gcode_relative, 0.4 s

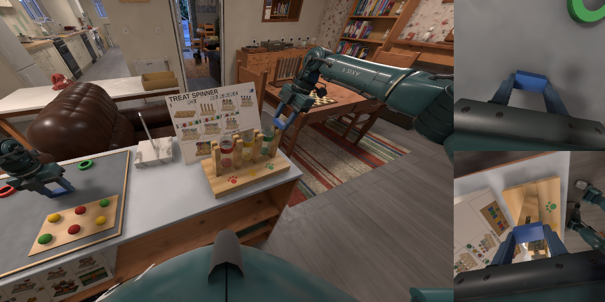R 604 -203 1050, 1 28 -96, -92 -38 -12, 50. L 426 614 861, 3 -1 -100, 38 -92 2, 50. Base. Camera 112 -1 1350, 74 0 -67, 0 -100 0

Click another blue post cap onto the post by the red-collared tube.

T1 G91 G1 X0.4 Y1.7 Z-6.4 A0.7 B0.0 C0.2 S40.4
T2 G91 G1 X0.0 Y0.0 Z0.0 A0.0 B0.0 C0.0 S40.5
